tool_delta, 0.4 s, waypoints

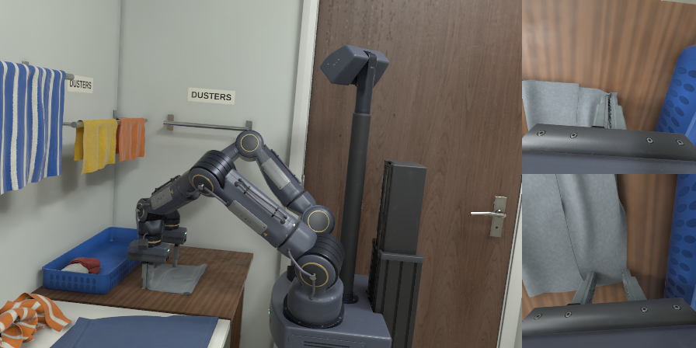R -274 538 1583, 0 100 0, -100 0 9, 42. L -294 538 1382, -1 100 0, -100 -1 8, 2. Base. Camera 552, 1 13 99, 100 -8 0

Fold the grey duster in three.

R499495503500500500497 L500499504501500500498 B500500500
